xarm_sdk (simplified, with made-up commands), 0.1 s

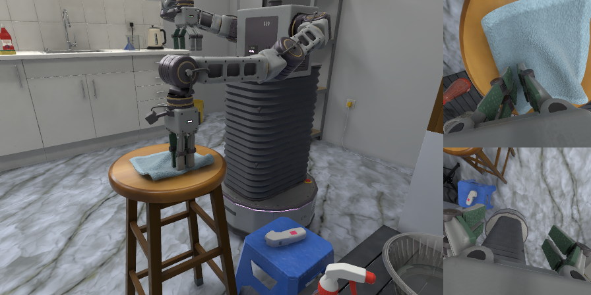R 508 5 1001, 0 0 -100, 0 -100 0, 112. L 768 405 744, 1 1 -100, 0 -100 -1, 13. Camera 1088 996 1052, -56 -74 -38, -80 60 1
right.set_servo_cartesian([507.6, 5.2, 1000.6, 179.9, 0.1, 0.0])
right.set_gripper_position(849)
left.set_servo_cartesian([767.6, 404.8, 744.5, -179.6, -0.4, 0.1])
left.set_gripper_position(100)

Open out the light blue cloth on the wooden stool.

right.set_servo_cartesian([507.8, 5.5, 1000.6, 179.9, 0.1, 0.0])
left.set_servo_cartesian([761.6, 426.2, 745.2, -179.7, -0.3, 0.1])
left.set_gripper_position(103)
